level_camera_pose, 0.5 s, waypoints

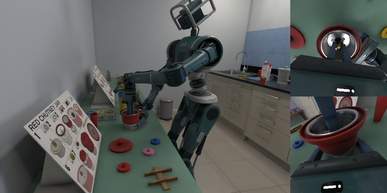R -84 432 953, -50 27 -82, -85 1 52, 94. L -88 370 949, -1 100 0, 38 0 92, 17. Base. Camera 463, 0 27 96, 100 0 0
R479608488450527418415501552094 L478593487499600500538500592017 B500500500

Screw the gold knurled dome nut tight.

R479608488450527418415501552080 L478593487500600499487501599033
